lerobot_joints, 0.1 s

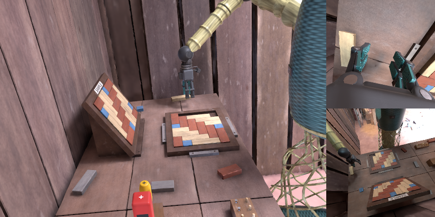R joints 126 58 25 110 -78 -52 16, 641 -428 73, -2 6 -100, -34 94 7, 64. Torso joints 661. Base. Camera 408 970 642, 25 -87 -42, -97 -23 -10
{"j1.pos": 125.9, "j2.pos": 58.3, "j3.pos": 24.7, "j4.pos": 110.2, "j5.pos": -77.9, "j6.pos": -51.7, "j7.pos": 16.5, "grip.pos": 57, "t1.pos": 660.9, "forward.pos": 0.0, "left.pos": 0.0, "turn_left.pos": 0.0}

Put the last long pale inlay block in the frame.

{"j1.pos": 125.0, "j2.pos": 59.2, "j3.pos": 24.8, "j4.pos": 104.9, "j5.pos": -77.6, "j6.pos": -53.2, "j7.pos": 9.9, "grip.pos": 57, "t1.pos": 661.6, "forward.pos": 0.0, "left.pos": 0.0, "turn_left.pos": 0.0}
